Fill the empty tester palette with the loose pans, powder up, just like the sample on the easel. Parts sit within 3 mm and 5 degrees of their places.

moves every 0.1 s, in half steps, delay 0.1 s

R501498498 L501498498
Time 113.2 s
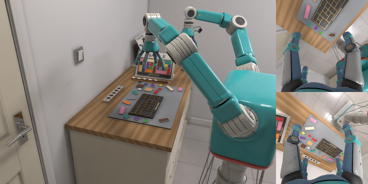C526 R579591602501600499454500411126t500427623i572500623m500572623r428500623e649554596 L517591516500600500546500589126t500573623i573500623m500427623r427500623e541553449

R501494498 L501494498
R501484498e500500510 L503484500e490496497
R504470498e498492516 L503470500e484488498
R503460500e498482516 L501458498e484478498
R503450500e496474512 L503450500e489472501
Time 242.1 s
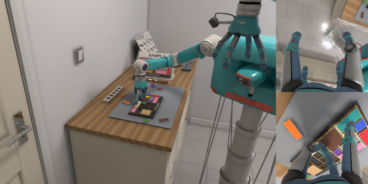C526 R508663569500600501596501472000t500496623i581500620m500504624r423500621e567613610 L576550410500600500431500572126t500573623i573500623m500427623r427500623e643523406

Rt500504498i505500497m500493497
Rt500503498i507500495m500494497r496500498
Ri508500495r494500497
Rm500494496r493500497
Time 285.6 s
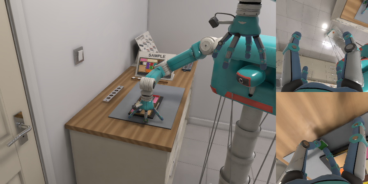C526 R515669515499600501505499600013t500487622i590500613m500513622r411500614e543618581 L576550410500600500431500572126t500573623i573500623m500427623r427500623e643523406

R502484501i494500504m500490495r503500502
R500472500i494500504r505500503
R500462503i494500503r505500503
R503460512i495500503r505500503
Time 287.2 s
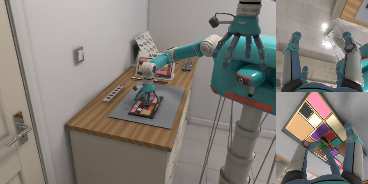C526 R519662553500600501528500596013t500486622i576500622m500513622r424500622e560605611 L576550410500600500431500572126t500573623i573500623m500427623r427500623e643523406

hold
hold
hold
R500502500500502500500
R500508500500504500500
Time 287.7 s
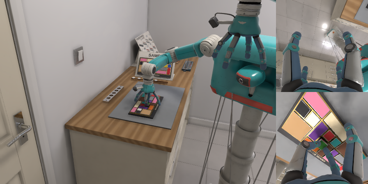C526 R519663553500600501528499596013t500486622i576500622m500513622r424500622e561605612 L576550410500600500431500572126t500573623i573500623m500427623r427500623e643523406

R500510500
R502508501
R502506501
R502506501
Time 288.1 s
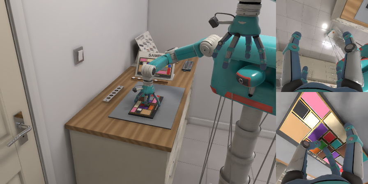C526 R518665553500600501529499596013t500486622i576500622m500513622r424500622e561606611 L576550410500600500431500572126t500573623i573500623m500427623r427500623e643523406

hold
hold
hold
Rt500506497i502500499m500491495r498500499
Rt500502499i509500495m500497498r491500495
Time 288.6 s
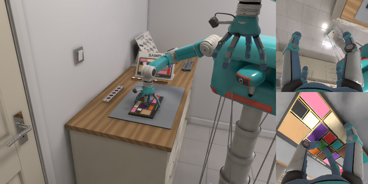C526 R518666553500600501529499596013t500486622i576500622m500513622r424500622e561606611 L576550410500600500431500572126t500573623i573500623m500427623r427500623e643523406

Rt500497500i513500493m500503500r487500493
Rt500495501i516500490m500505501r484500490
Ri513500491m500506501r487500491
Rm500504501
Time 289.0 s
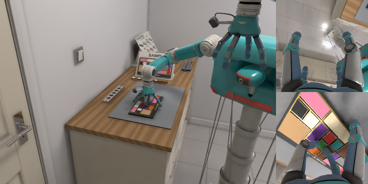C526 R518666553500600501529499596017t500484622i588500615m500515622r412500615e561606611 L576550410500600500431500572126t500573623i573500623m500427623r427500623e643523406

R502492501
R502482501i502500498
R500470500i501500499r499500499
R500458500
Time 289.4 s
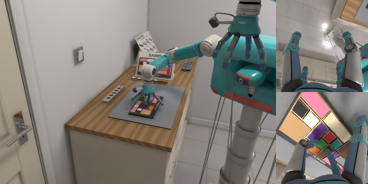C526 R518664553500600501529499596023t500482623i596500609m500518623r404500609e561605611 L576550410500600500431500572126t500573623i573500623m500427623r427500623e643523406

R496442502t500492500m500508500
R490428503t500483500m500517500
R483420502t500477500m500524500e482468501
R476416501t500475500m500527500e480472497
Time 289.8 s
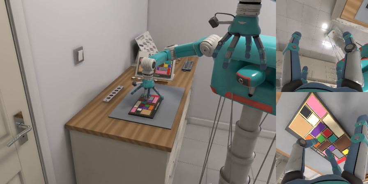C526 R517653554500600501529499596038t500474623i596500609m500525623r404500608e559600612 L576550410500600500431500572126t500573623i573500623m500427623r427500623e643523406

R469418504t500474500m500528500e476456499
R463422504t500473499m500528499e470436496
R463432504500500500500t500480500m500524499e474444495
R465442503e477462490
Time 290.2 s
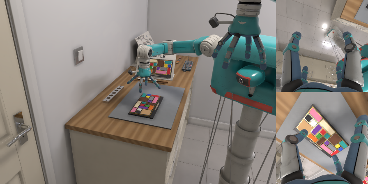C526 R511636554500600501529499596104t500440624i596500609m500558624r404500608e554590612 L576550410500600500431500572126t500573623i573500623m500427623r427500623e643523406

R471456505t500494500e483470492
R479470504e490470497
R489482501e492478497
hold
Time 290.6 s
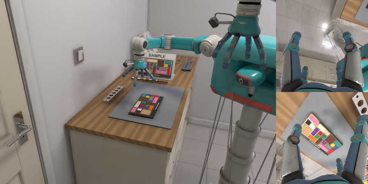C526 R505627555500600501529499596126t500428624i596500609m500573623r404500608e550583610 L576550410500600500431500572126t500573623i573500623m500427623r427500623e643523406

hold
hold
R502498501
hold
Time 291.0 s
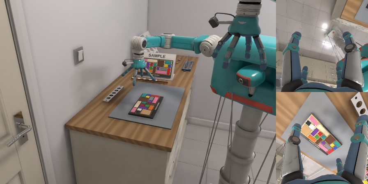C526 R504626555500600501529499596126t500427624i596500609m500573623r404500608e550581610 L576550410500600500431500572126t500573623i573500623m500427623r427500623e643523406

hold
hold
hold
hold
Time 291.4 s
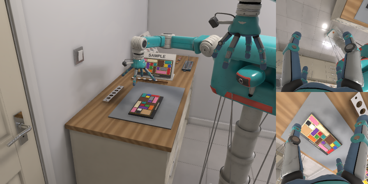C526 R504626555500600501529499596126t500427624i596500609m500573623r404500608e550581610 L576550410500600500431500572126t500573623i573500623m500427623r427500623e643523406

hold
hold
hold
hold
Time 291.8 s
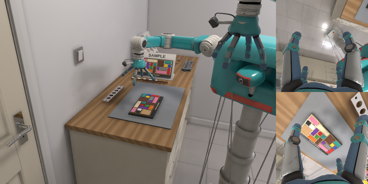C526 R504626555500600501529499596126t500427624i596500609m500573623r404500608e550581610 L576550410500600500431500572126t500573623i573500623m500427623r427500623e643523406

done
